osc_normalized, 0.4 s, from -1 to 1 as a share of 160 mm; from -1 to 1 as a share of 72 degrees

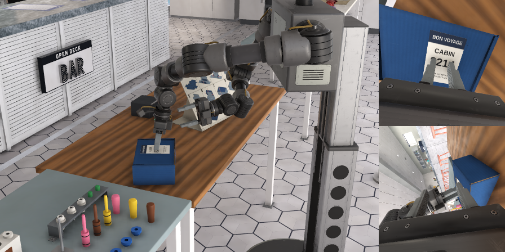R 488 -131 162, 94 30 -14, -15 0 -99, 60. L 589 5 101, 18 0 -98, -1 -100 0, 26. Base. Camera 499 1785 924, -2 -92 -39, -100 3 -1

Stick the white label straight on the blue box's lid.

[0.000, 0.000, 0.000, 0.000, 0.000, 0.000, -0.09, -0.015, 0.005, -0.032, 0.000, 0.000, 0.000, 0.53, 0.000, 0.000, 0.000]
